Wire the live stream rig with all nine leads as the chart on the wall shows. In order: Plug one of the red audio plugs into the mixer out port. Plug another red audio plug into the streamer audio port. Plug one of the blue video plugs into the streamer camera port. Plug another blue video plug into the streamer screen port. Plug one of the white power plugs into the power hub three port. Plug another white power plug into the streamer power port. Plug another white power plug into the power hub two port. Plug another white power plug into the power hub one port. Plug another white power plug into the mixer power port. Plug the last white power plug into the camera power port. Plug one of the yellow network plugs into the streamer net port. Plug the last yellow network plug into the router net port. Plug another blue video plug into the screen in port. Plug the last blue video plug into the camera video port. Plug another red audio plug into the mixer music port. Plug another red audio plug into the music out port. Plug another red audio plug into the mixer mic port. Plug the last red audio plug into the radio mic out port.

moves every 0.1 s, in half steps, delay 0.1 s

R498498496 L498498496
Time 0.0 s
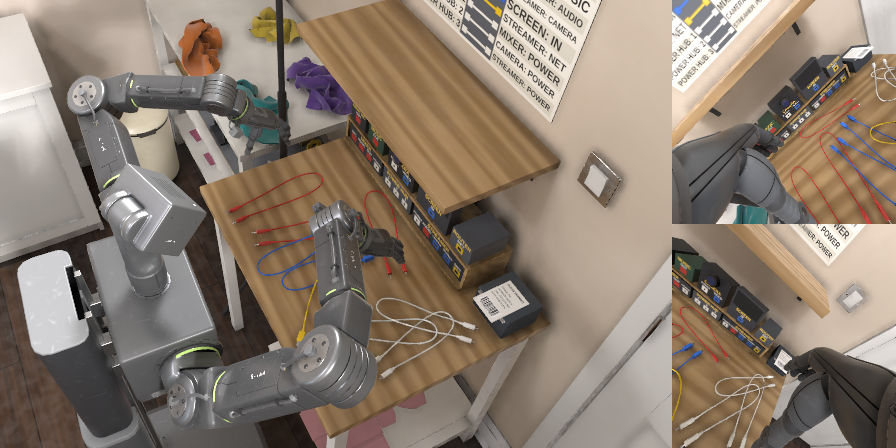C551 R526763438500600500591500542081t513490603i518589604m503590605r489590602l476588586e505708352 L468769522500600500409500458081t513510603i518411604m503411605r489410602l476412586e374742524

B501504494
B502514479
L498500501 B504525461
B506533449
R497500508 B506536445
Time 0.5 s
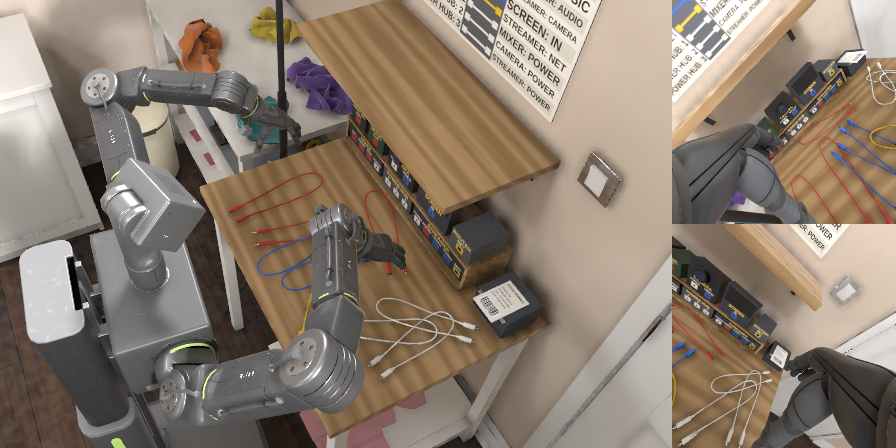C551 R527762435500600500594500533081t513490603i518589604m503590605r489590602l476588586e497708352 L477768525500600500406500467081t513510603i518411604m503411605r489410602l476412586e384742537

B505532451
B504523465
B502510484
hold
hold
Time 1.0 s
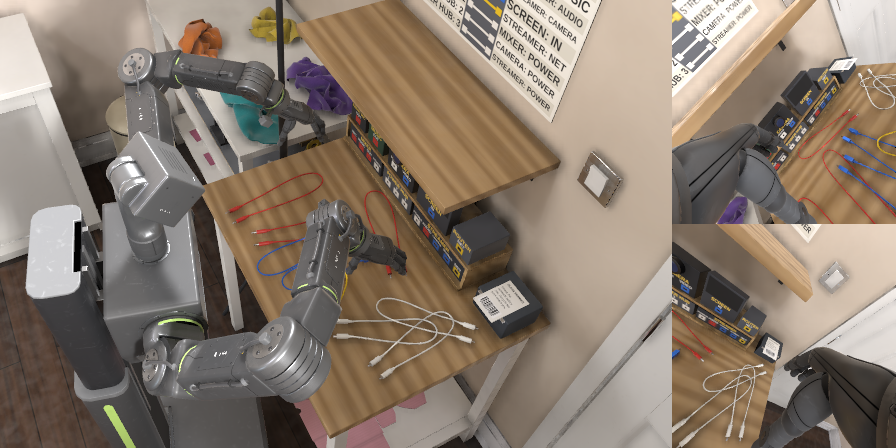C551 R527763433500600500597500523081t513490603i518589604m503590605r489590602l476588586e489708353 L487769528500600500403500477081t513510603i518411604m503411605r489410602l476412586e395741549

hold
hold
hold
hold
hold
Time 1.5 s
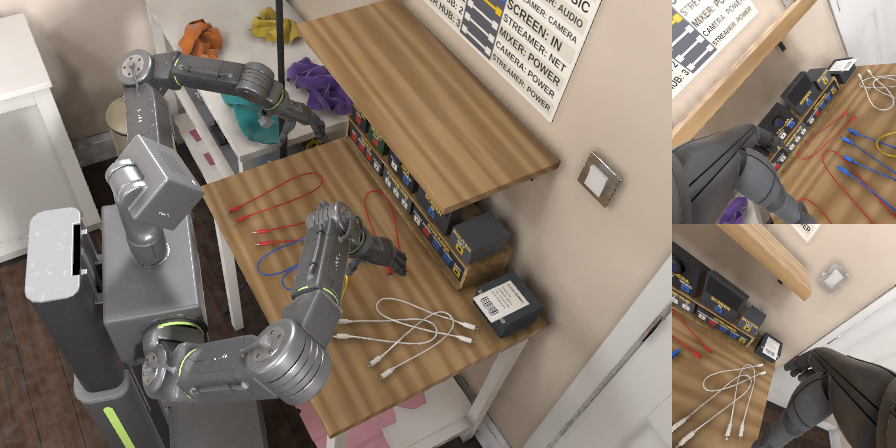C551 R527763433500600500597500523081t513490603i518589604m503590605r489590602l476588586e489708353 L487769528500600500403500477081t513510603i518411604m503411605r489410602l476412586e395742549

hold
Lm500501500
Li498500500m500513500r500507501l500501501
Li497500500m500540488r500532497l501517506
Li496500500m501546471r501553476l505544499
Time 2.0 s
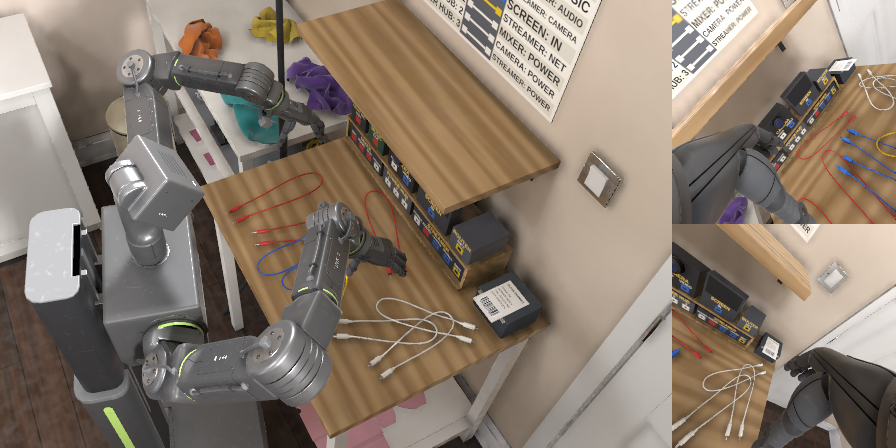C551 R527763433500600500597500523081t513490603i518589604m503590605r489590602l476588586e489708353 L487769528500600500403500477078t513510603i516411604m503428604r489421603l477417588e395742549

Li497500500m502535461r502546460l506553476
Lm502515469r501523459l504535460
Lr501504476l501512468
Lr500500493l500500485
Lr500500498l501500498
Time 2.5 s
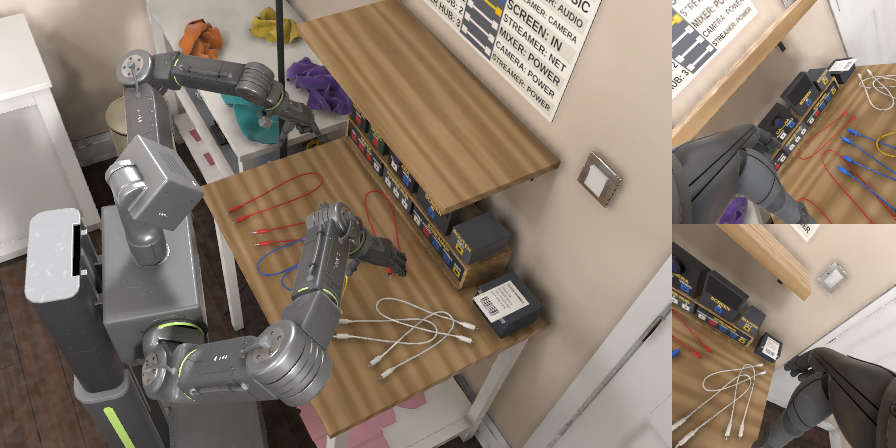C551 R527763433500600500597500523081t513490603i518589604m503590605r489590602l476588586e489708353 L487769527500600500403500477061t513511603i513411604m505463563r491466558l482468553e395742549

L500500500r500500498l501500498
L506506504495498498500
L521518513486494493500
L539536524473488488500
L561558530462486484500e529584522
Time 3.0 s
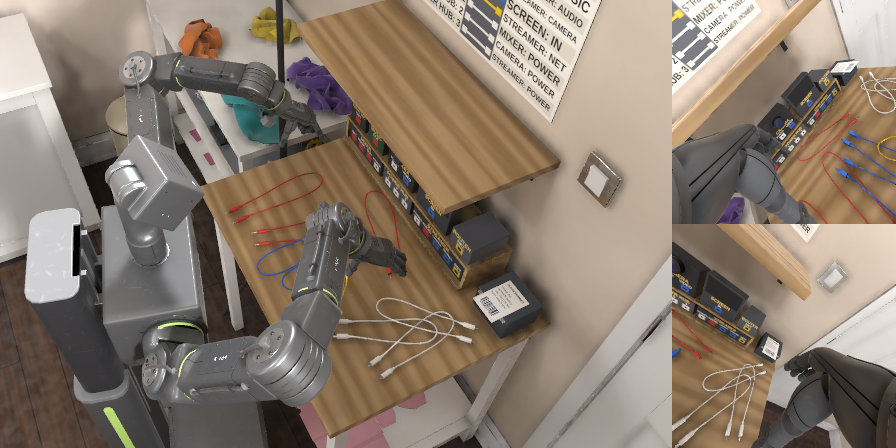C551 R527763433500600500597500523081t513490603i518589604m503590605r489590602l476588586e489708353 L490771529502600494403501474061t513511603i513411604m505463563r491466556l482468551e396745550

L584584529455484482500l500499499e547608523
Re500500500 L607610517449484483500e570624520
L628636494448486486500e591628513
L644654459451490488500e616628500
L653664420459498492500e638618486
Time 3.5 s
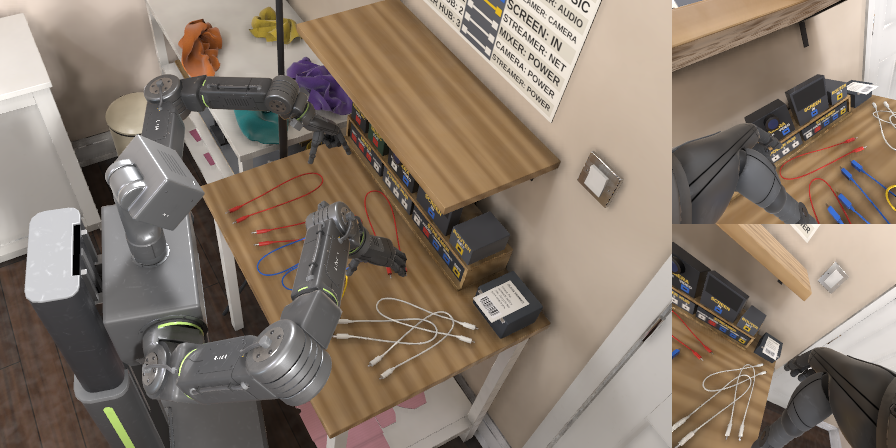C551 R527763433500600500597500523081t513490603i518589604m503590605r489590602l476588586e489708353 L511792531514591462406500465061t513511603i513411604m505463563r491466556l482467550e410768553

L652664384470504496500e647600473
L643654357481512495500e653578460
L625636346492516497500e649558451
L604616348502520495500e636536447
L580592363507520495500e617520449
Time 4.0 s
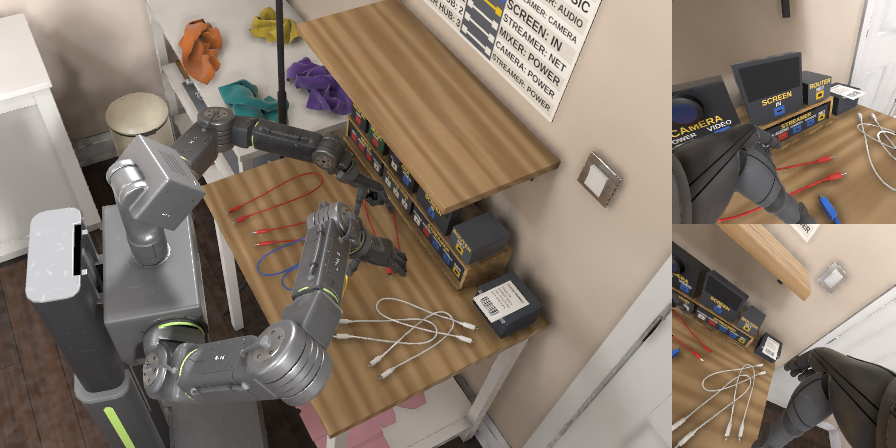C551 R527763433500600500597500523081t513490603i518589604m503590605r489590602l476588586e489707353 L538821506512584448404496472061t513511603i513411604m505463563r491466556l482467550e438784546

L559568389508518494500e594508455
L537544421509512496500e565504465
L519524454e539500479
L508510477
hold
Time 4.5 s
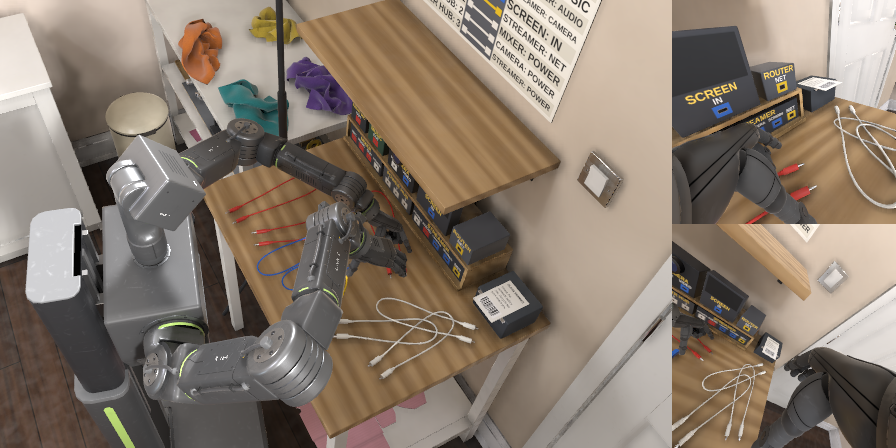C551 R527763433500600500597500523081t513490603i518589604m503590605r489590602l476588586e488707353 L546831491509587451402499480061t513511603i513411604m505463563r491466556l482467550e450784540

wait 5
L497496497
hold
hold
hold
L497504499t500499500i500501500
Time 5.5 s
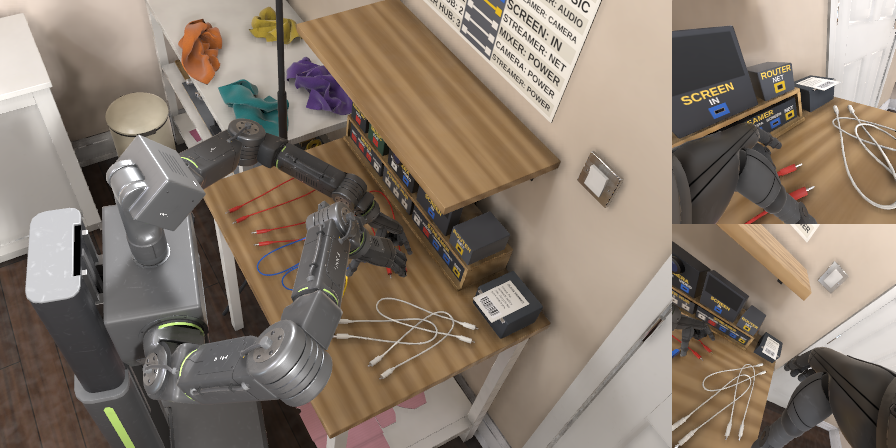C551 R527763433500600500597500523081t513490603i518589604m503590605r489590602l476588586e488707353 L546831491510587451402500480061t513511603i513411604m505463563r491466556l482467550e451784540

L497510499499502498500t500494501i500506501
L497524499t500491499i499511497
L499536498t500488494i499515489
L499544498t500487488i500513487
L498546496t500489488i501510490
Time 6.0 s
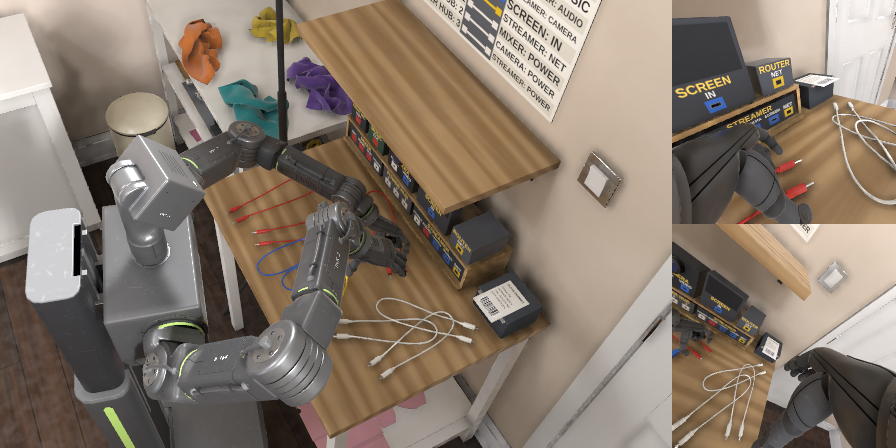C551 R527763433500600500597500523081t513490603i518589604m503590605r489590602l476588586e488707353 L546836491510586451402500481037t513496599i512429595m505463563r491466556l482467550e450787540

L497540497t500489492i501510496
L497530499t501489496i501510499
L497516499t501490499i501505500
Lt501497499i501505500
hold
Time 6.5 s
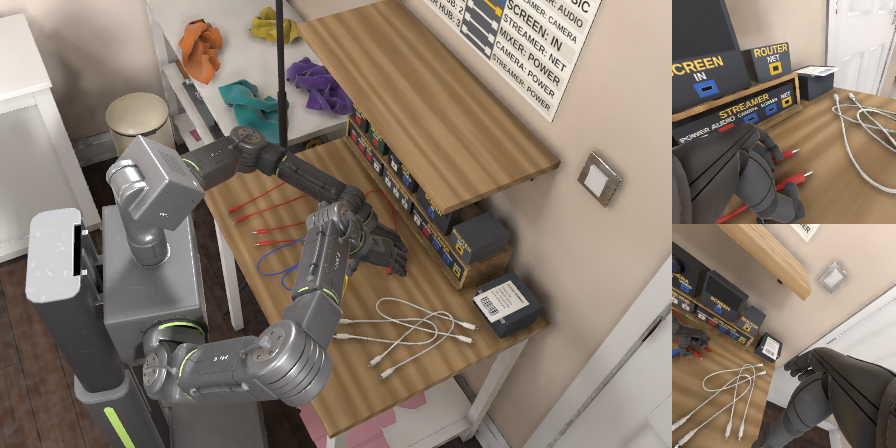C551 R527763433500600500597500523081t513490603i518589604m503590605r489590602l476588586e488707353 L546841491510586451402500481017t514481590i514440591m505463563r491466556l482467550e451789538

Lt500501500
Lt500499500i500501500
Lt500497500
Lt500499500
Lt500496499i501505498m500500499r500500499l500500499
Lt500498500i499500500m499500500r501500500l500501500
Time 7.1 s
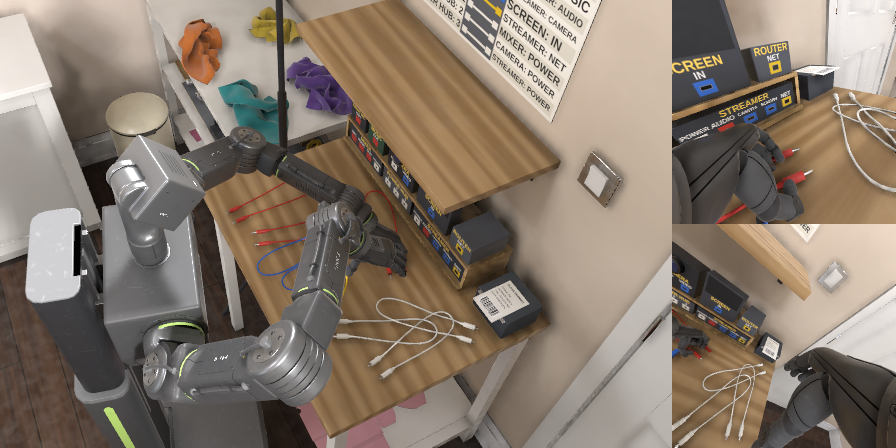C551 R527763433500600500597500523081t513490603i518589604m503590605r489590602l476588586e488707353 L546841491510586451402500481014t514480590i515444591m505463562r491466555l482467550e451789538

Lt500496499i500503499m500500499r500500499l500501500
Lt500499501i499498501m500500501r500500501l500500501
hold
Lt500501501
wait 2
L497506499
L497512499
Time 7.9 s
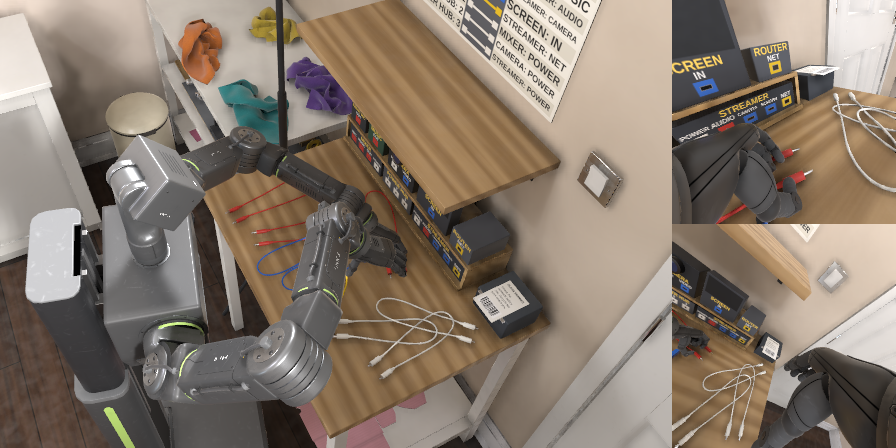C551 R527763433500600500597500523081t513490603i518589604m503590605r489590602l476588586e488707353 L546842491510586451402500481012t514478591i514444591m505463563r492466556l482467551e451789538

L497520497
L497524497
L497526497
L497524499
L497520499
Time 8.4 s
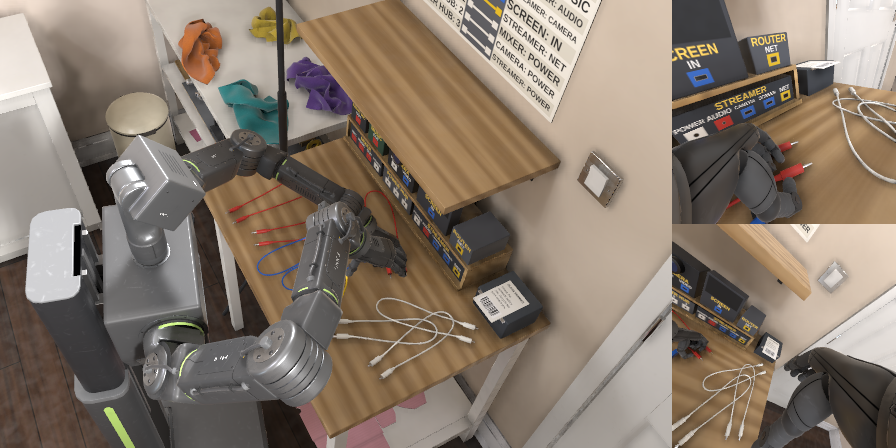C551 R527763433500600500597500523081t513490603i518589604m503590605r489590602l476588586e488707353 L545846491510586451402500481012t514478591i514444591m505463563r492466556l482467551e451791537

L497516499
hold
hold
L499504498
hold
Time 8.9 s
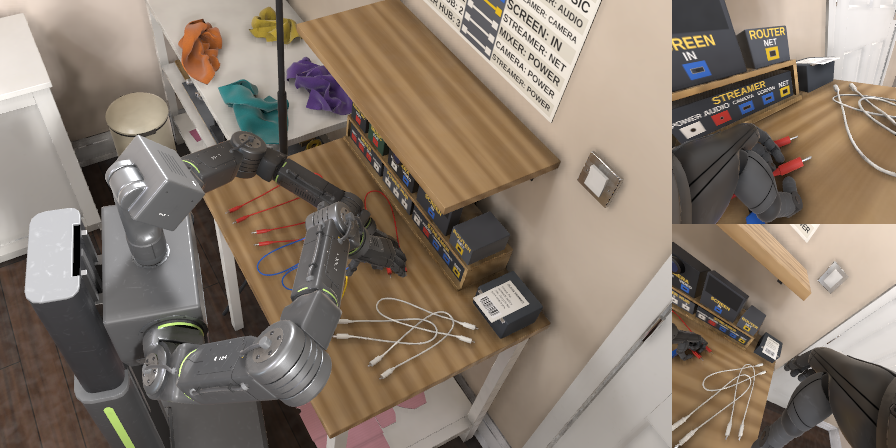C551 R527763433500600500597500523081t513490603i518589604m503590605r489590602l476588586e489707353 L545848491510586451402500481012t515478590i514444591m505463563r492466556l482467551e451792537

Li500499501
hold
Lt500498501i500502501
L499502498t499495500i500504500
Li500505500
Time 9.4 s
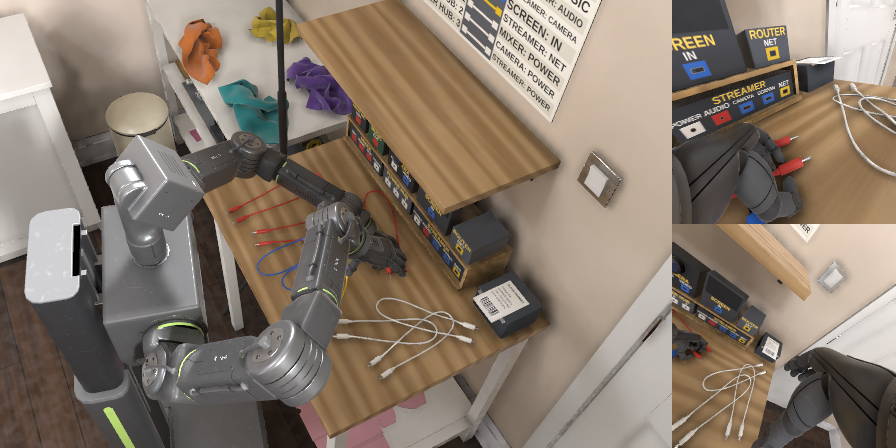C551 R527763433500600500597500523081t513490603i518589604m503590605r489590602l476588586e489707353 L545848491510586451402500481010t515477590i515445591m505463563r492466556l482467551e451792537

Lt499496500i500505500
Li500504500
L497500499i501504500
Lt500498500i501505500
Lt499498500
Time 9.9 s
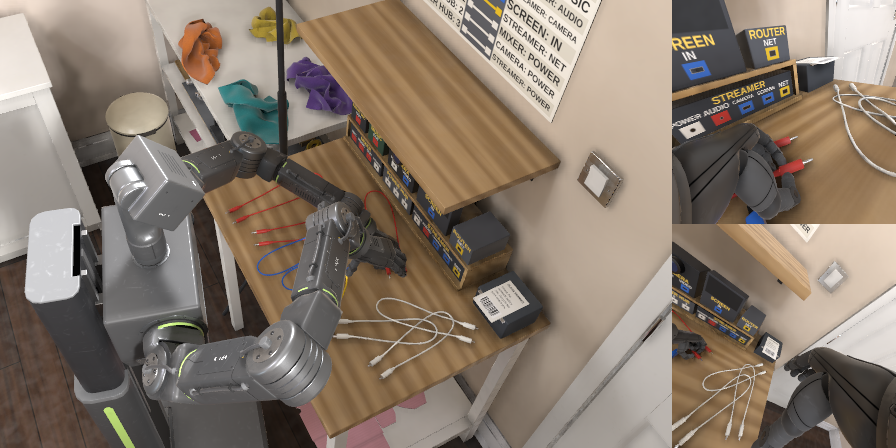C551 R527763433500600500597500523081t513490603i518589604m503590605r489590602l476588586e489707353 L545848491510586451402500481003t515473590i516451592m505463563r492466556l482467551e451792537

Lt500501500i500501500
Lt500496498i501505497m500500498r500500499l500500499
Lt500491496i501509495m500500497r500500497l501500498
Lt501488495i502510494
L499496498m500500497l501500498
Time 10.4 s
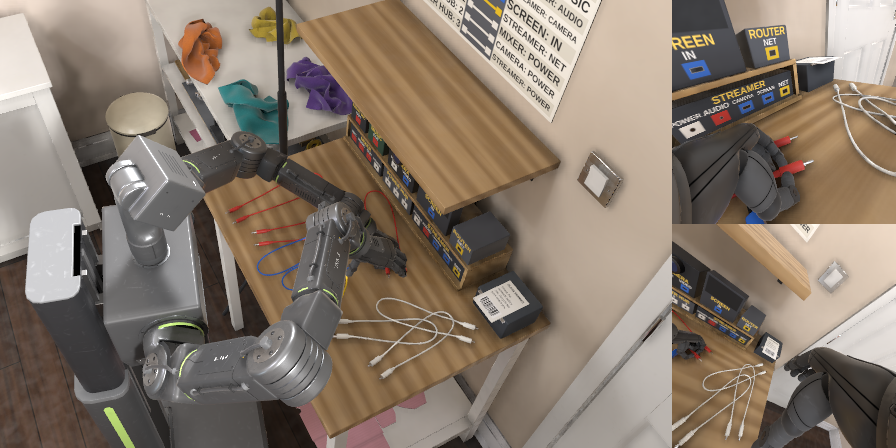C551 R527763433500600500597500523081t513490603i518589604m503590605r489590602l476588586e489707353 L545848491510586451402500481001t515472590i516454591m505463560r492466554l482467549e451792537

L499490498i502509495m500500497r500500498l501500498
L499476498t500493497i501507497r500500498
L499458498t500496498i501504498m500500497r500500498l500500498
L498434501498500501500r500500498l500500498
L497416503499496503500m500500497r500500498e501460517
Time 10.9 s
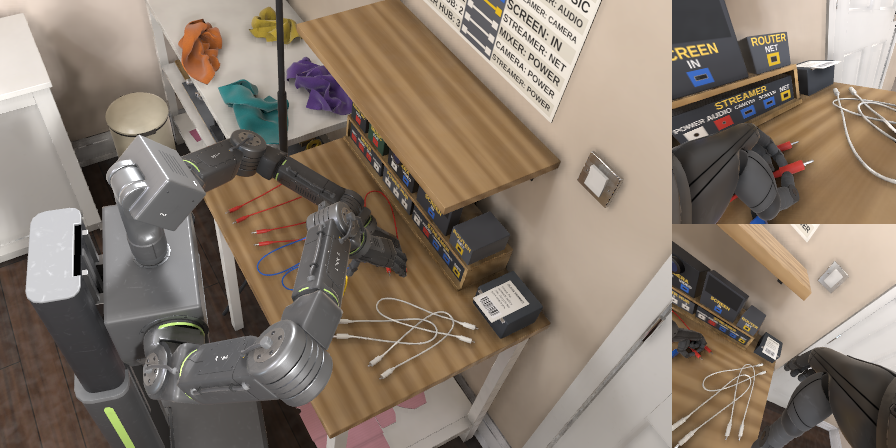C551 R527763433500600500597500523081t513490603i518589604m503590605r489590602l476588586e488707353 L545843491510586451402500481001t515472590i516453591m505463556r492466551l482467546e450790538

L494416511498490510500r500500498l500500498
L492426521497482514500t501494498i501505498m500500498r500499498
L490448533496474521500t501493497i501506497m500499498l500499499
L488464542495466524500t501492496i501507496r500499499l500499499
L487478549494462527500t501493497i501506496r500499499
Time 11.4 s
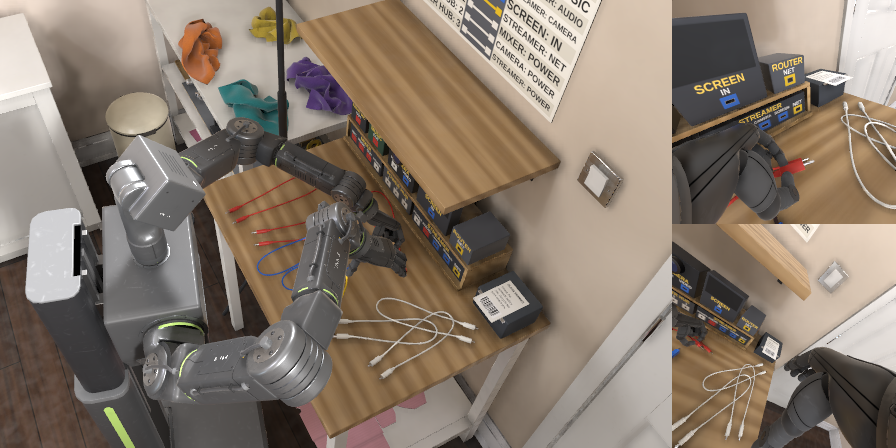C551 R527763433500600500597500523081t513490603i518589604m503590605r489590602l476588586e488707353 L544830496508586450406490468001t515472590i516453591m505462553r492466548l482466544e449783541

L486486554496460526500t500495498i500504498l500499499
L484490559498458525500
L483492562500456524500i500505498r499499499
L482492564499454522500t501494497i501506496
L483492566500452520500t501492497i501507496
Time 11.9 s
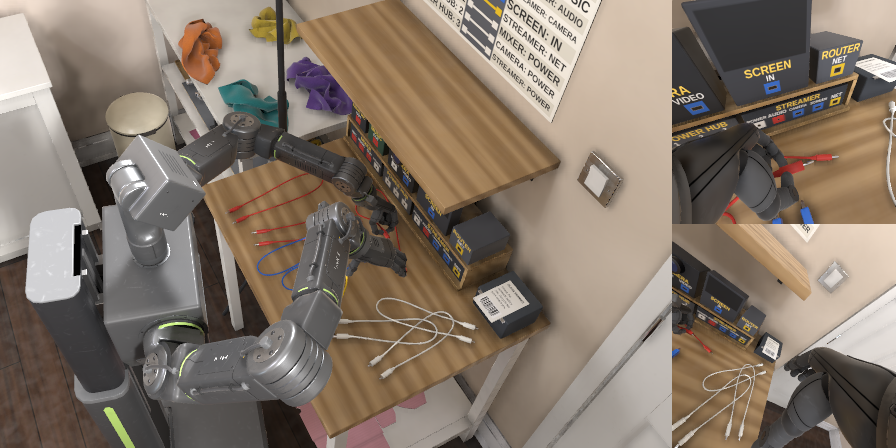C551 R527763433500600500597500523081t513490603i518589604m503590605r489590602l476588586e488707353 L541828507508586450421475444001t515472590i515453591m505462553r491464547l482465543e448780543

L482494569500452520500t502491496i502508495
L480496570501452517500t502490496i502509495
L478498570502452514500t501489495i502510494
L476498571504450514500e492484508
L475498574505450511500t501491495i500509494
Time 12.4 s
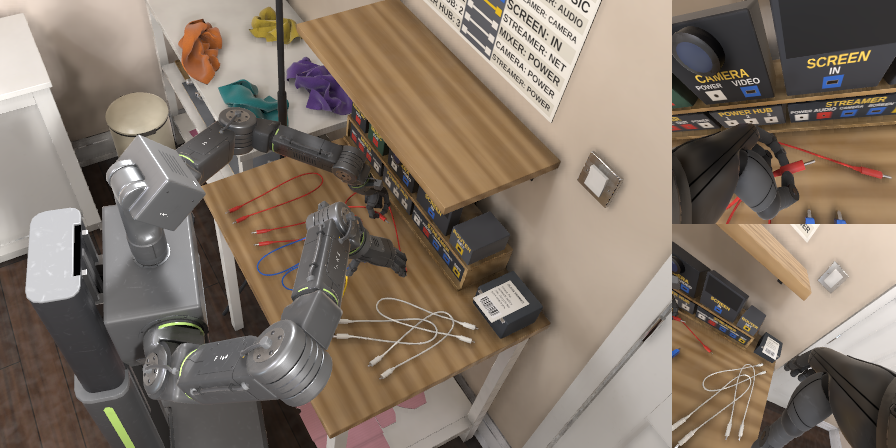C551 R527763433500600500597500523081t513490603i518589604m503590605r489590602l476588586e488707353 L538828521514587453447467422001t515471590i517453591m505462553r491464547l482465543e445778545

L474498575505450511500t502492496i501508496
L474500575504450509500t502493496i501507496
L472500576506450508500t501494497i500506497e488486507
L470500576507450506500t500495498i499505497e489476509
L468500577506450504500i500505498e493468509
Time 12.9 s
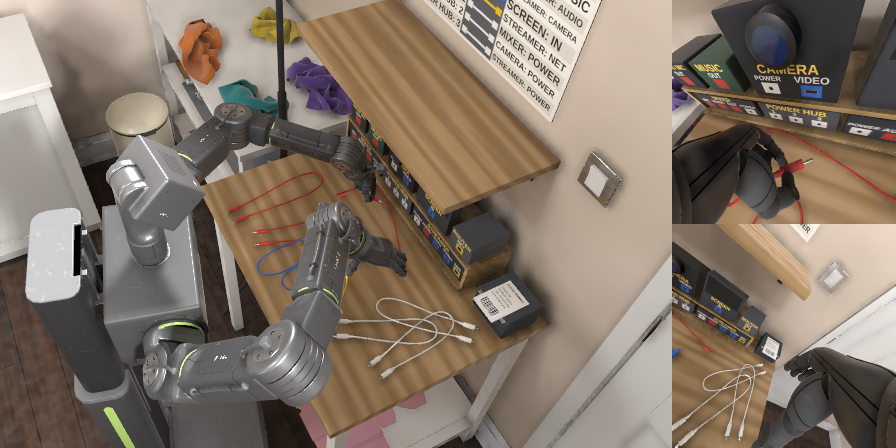C551 R527763433500600500597500523081t513490603i518589604m503590605r489590602l476588586e488707353 L533828537523590462478467408001t515472590i516453591m505462553r491464547l482465543e443775547

L466502578508448503500t501496498e489470509
L464502577508448503500t501495498e492470508
L464502577509448500500e494468507
L461502576509450500500i501505497e492472506
L458504575511450500500e493476505
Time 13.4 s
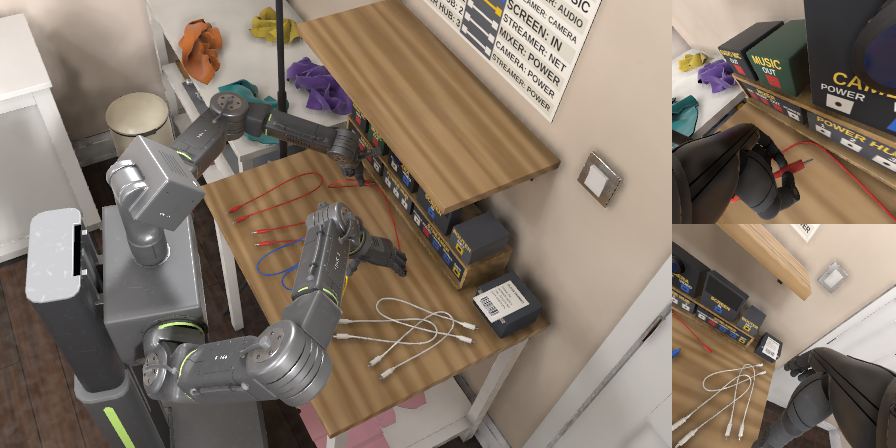C551 R527763433500600500597500523081t513490603i518589604m503590605r489590602l476588586e488708353 L527829552533591476511471405002t515472590i515453592m505462553r491464547l482465543e440769549

L458504575512450497500e495476504
L456506574512450497500e491480504
L455506572512450497500e493488503
L460510570512454497500e498498501
L472516562511460495500
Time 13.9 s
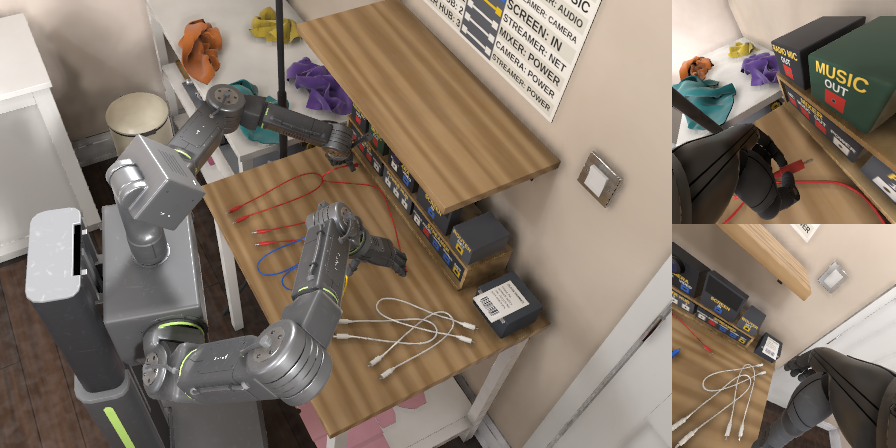C551 R527763433500600500597500523081t513490603i518589604m503590605r489590602l476588586e489707353 L519831568539592495542477412002t515472590i516453591m505462553r491464547l482465543e438766549

L494526553507470497500
L516536541506482498500
L531540532
L537542525t500493497i501506497
L534534518502498499500i502507496
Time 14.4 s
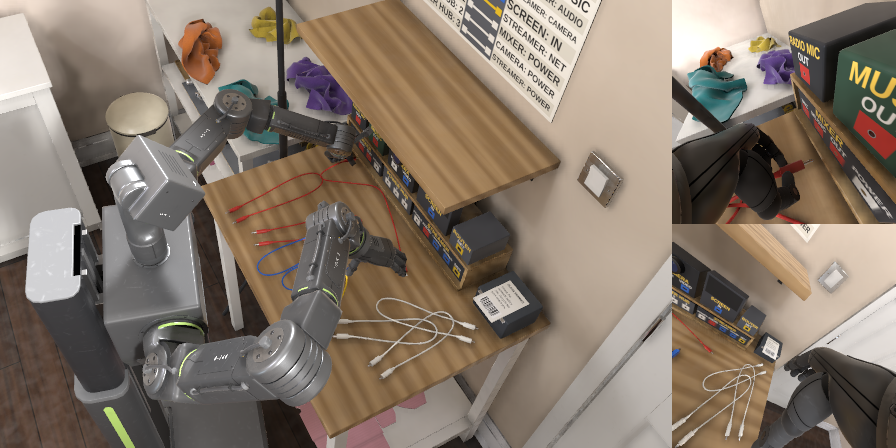C551 R527763433500600500597500523081t513490603i518589604m503590605r489590602l476588586e488708353 L522837577541591503553479418001t515472590i516453591m505462553r491464547l482465543e444769547

L525526513t501491496i502508495
L516514506t501490495i501509494
Lt502489495i501510494
Lt501493497i500507496
Lt501496498i501504498
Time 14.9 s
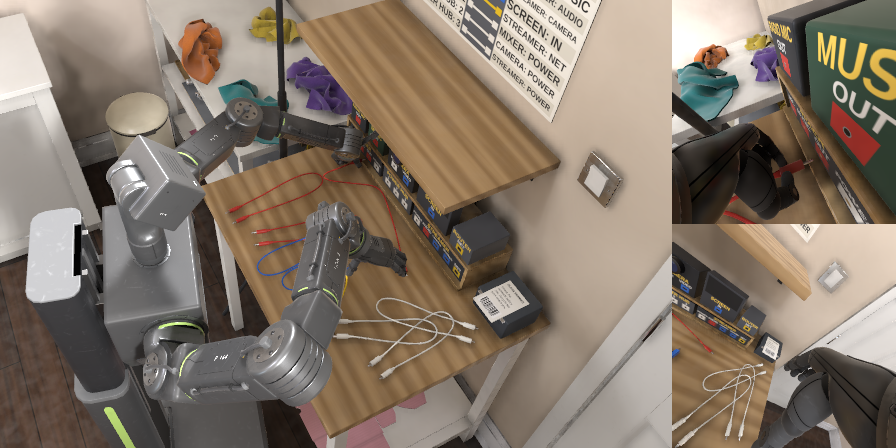C551 R527763433500600500597500523081t513490603i518589604m503590605r489590602l476588586e488708353 L525841579541591504553480418001t515471590i516454591m505462553r491464547l482465543e449772544

hold
hold
hold
L500496500504502494500t501494497i501505497
L503496501506504489500
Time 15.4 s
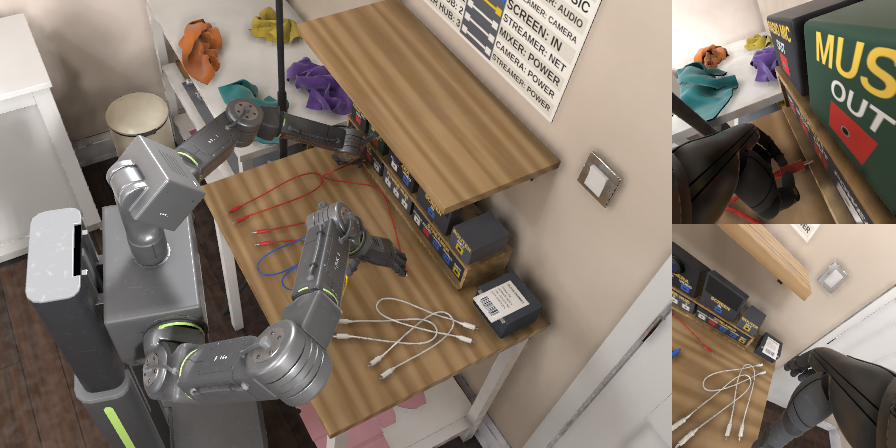C551 R527763433500600500597500523081t513490603i518589604m503590605r489590602l476588586e488708353 L525841579541591504553480418002t515472590i516453591m505462553r491464547l482465543e449772544

L504496500510504483500
L504496500510506483500t500494498
L504496500507504486500
L504496500
L504498500
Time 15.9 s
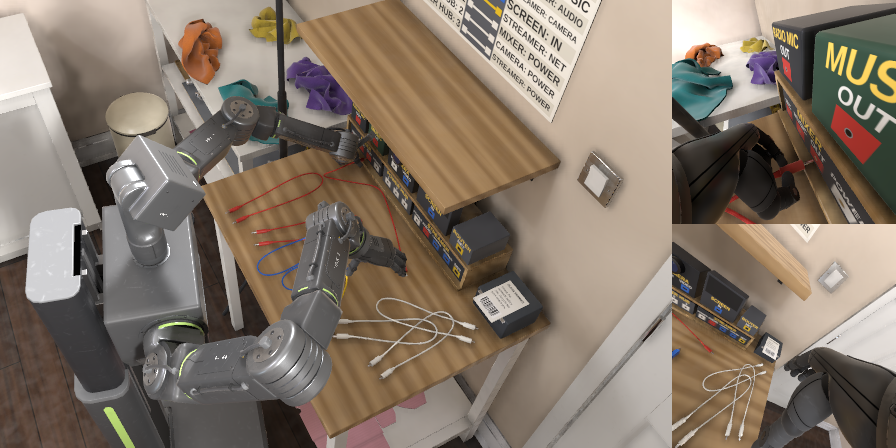C551 R527763433500600500597500523081t513490603i518589604m503590605r489590602l476588586e488708353 L527840580550586507549479415001t515472590i516453591m505462553r491464547l482465543e446772546

L504498500
L505498502
L505496502
L504496500
hold
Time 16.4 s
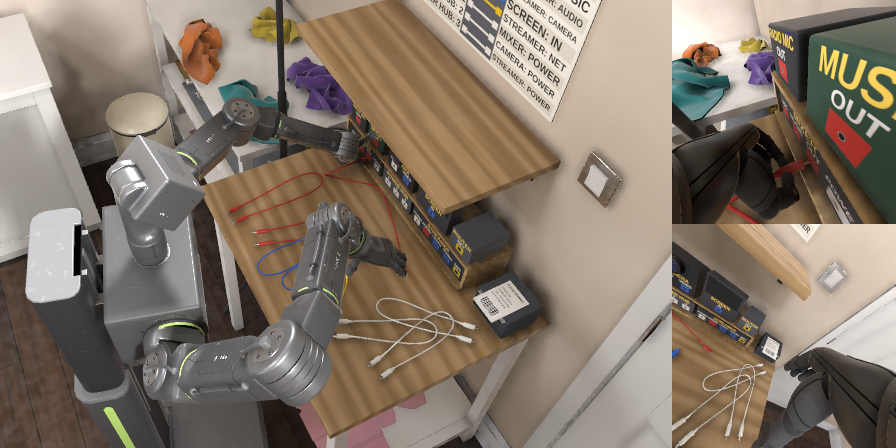C551 R527763433500600500597500523081t513490603i518589604m503590605r489590602l476588586e488708353 L528840580550586507548479415001t515472590i516453591m505462553r491464547l482465543e447772545

L501498497
hold
Lt501494497i501506497
Lt501492496i501508496
Lt502489495i502510494
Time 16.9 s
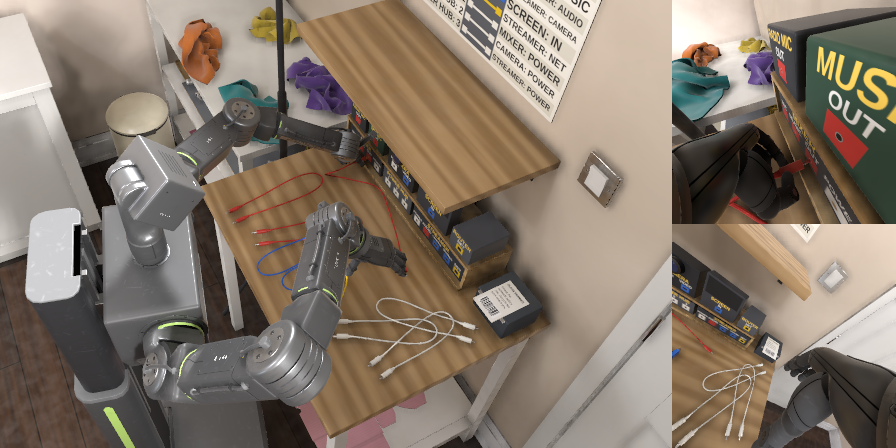C551 R527763433500600500597500523081t513490603i518589604m503590605r489590602l476588586e488708353 L528840580550586507548479415001t515471590i516453591m505462553r491464547l482465543e447772545

Lt502484491i503515490m500500501
L502498499t502486493i503513492
L504498500t502487493m500500499
L507498501i503512492m500500499
L510498502t502485491i503514490
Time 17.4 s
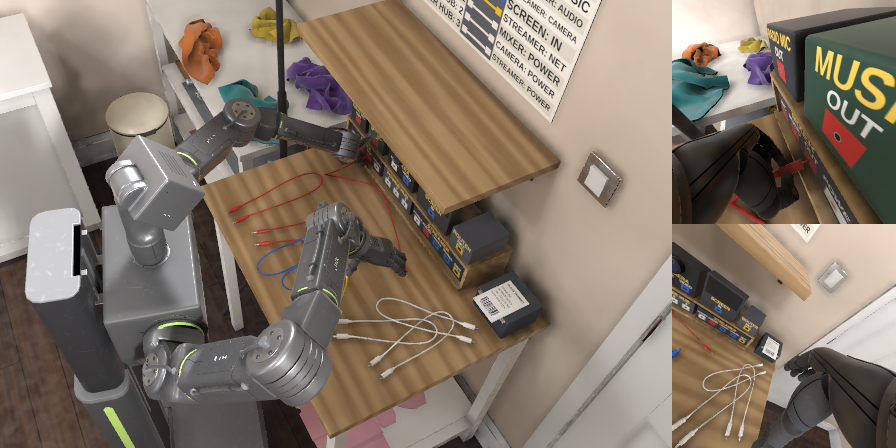C551 R527763433500600500597500523081t513490603i518589604m503590605r489590602l476588586e488708353 L528841580550586507548479415001t515471590i516453591m505462552r491464547l482465543e448773545

L512498503t503483490i504516488
L514498503t504481488i505518486
L514498503t504478486i505520484
L515496504t505477484i506522482
L515496504
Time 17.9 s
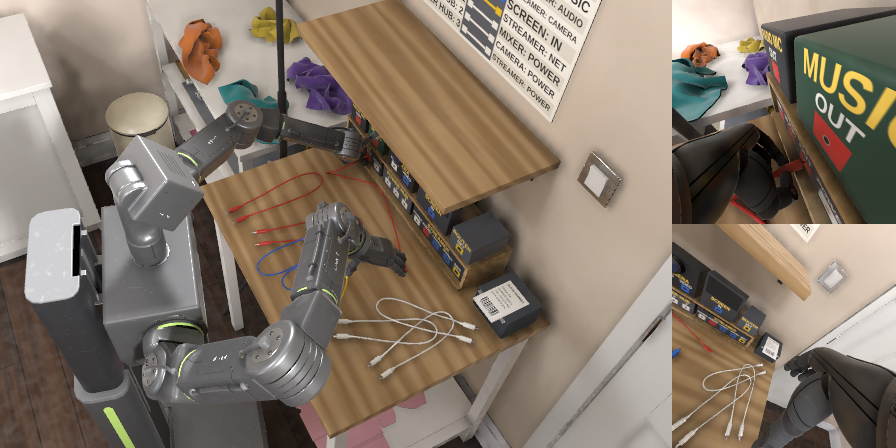C551 R526762433500600500597500523081t513490603i518589604m503590605r489590602l476588586e489708353 L530841581550586507549479415000t514470590i515453591m505462552r491464547l482465543e450773544

L513498505i506522481
L512498503
hold
hold
hold
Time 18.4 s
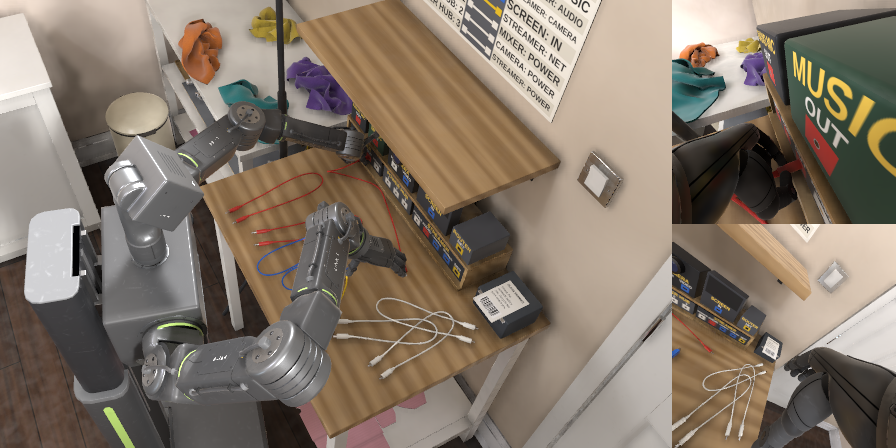C551 R526762433500600500597500523081t513490603i518589604m503590605r489590602l476588586e489708353 L531841582550586507549479415000t514470590i515453591m505462552r491464547l482465543e451774543

hold
L502498499t505479486i505521483
L499498498t504483490i504518487r500499499
L498498496t504488494i503514491l500499499
L496498495t503490496i502512493
L496498495t503492496i502510494
L496498495t502493497i501509495
